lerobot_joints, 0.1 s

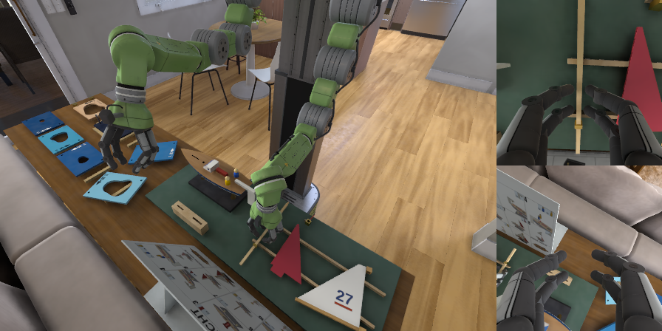R joints -14 32 54 26 148 101 -138, 735 -35 1062, 45 11 -89, 48 -87 14, 37, tips 18 -26 147, 18 27 147, -18 26 146, -18 -26 146. L joints 5 19 0 74 38 -115 -56, 536 239 757, 0 0 -100, -2 100 0, 16, tips 18 16 146, 18 -16 146, -18 -15 146, -18 15 146. Torso joints 742. Base. Camera 878 447 1452, -56 -45 -70, -62 79 -1
{"right_j1.pos": -14.0, "right_j2.pos": 31.8, "right_j3.pos": 53.6, "right_j4.pos": 26.3, "right_j5.pos": 148.4, "right_j6.pos": 101.4, "right_j7.pos": -138.1, "right_grip.pos": 29, "right_thumb_x.pos": 18.3, "right_thumb_y.pos": -26.0, "right_thumb_z.pos": 146.7, "right_index_x.pos": 18.4, "right_index_y.pos": 26.6, "right_index_z.pos": 147.1, "right_middle_x.pos": -18.4, "right_middle_y.pos": 25.8, "right_middle_z.pos": 146.4, "right_ring_x.pos": -18.4, "right_ring_y.pos": -26.1, "right_ring_z.pos": 146.5, "left_j1.pos": 5.2, "left_j2.pos": 19.5, "left_j3.pos": 0.4, "left_j4.pos": 74.3, "left_j5.pos": 38.3, "left_j6.pos": -115.1, "left_j7.pos": -56.0, "left_grip.pos": 12, "left_thumb_x.pos": 18.4, "left_thumb_y.pos": 16.0, "left_thumb_z.pos": 146.2, "left_index_x.pos": 18.4, "left_index_y.pos": -15.7, "left_index_z.pos": 146.1, "left_middle_x.pos": -18.4, "left_middle_y.pos": -15.4, "left_middle_z.pos": 146.3, "left_ring_x.pos": -18.4, "left_ring_y.pos": 15.1, "left_ring_z.pos": 146.3, "t1.pos": 741.6, "forward.pos": 0.0, "left.pos": 0.0, "turn_left.pos": 0.0}

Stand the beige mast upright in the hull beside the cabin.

{"right_j1.pos": -14.0, "right_j2.pos": 31.9, "right_j3.pos": 53.6, "right_j4.pos": 26.2, "right_j5.pos": 148.4, "right_j6.pos": 101.4, "right_j7.pos": -138.1, "right_grip.pos": 29, "right_thumb_x.pos": 18.3, "right_thumb_y.pos": -26.0, "right_thumb_z.pos": 146.7, "right_index_x.pos": 18.4, "right_index_y.pos": 27.0, "right_index_z.pos": 147.0, "right_middle_x.pos": -18.4, "right_middle_y.pos": 25.6, "right_middle_z.pos": 147.0, "right_ring_x.pos": -18.4, "right_ring_y.pos": -26.2, "right_ring_z.pos": 146.4, "left_j1.pos": 5.3, "left_j2.pos": 19.5, "left_j3.pos": 0.3, "left_j4.pos": 74.2, "left_j5.pos": 38.2, "left_j6.pos": -114.8, "left_j7.pos": -56.2, "left_grip.pos": 7, "left_thumb_x.pos": 18.4, "left_thumb_y.pos": 12.0, "left_thumb_z.pos": 146.2, "left_index_x.pos": 18.4, "left_index_y.pos": -11.7, "left_index_z.pos": 146.1, "left_middle_x.pos": -18.4, "left_middle_y.pos": -11.4, "left_middle_z.pos": 146.3, "left_ring_x.pos": -18.4, "left_ring_y.pos": 11.1, "left_ring_z.pos": 146.3, "t1.pos": 741.6, "forward.pos": 0.0, "left.pos": 0.0, "turn_left.pos": 0.0}
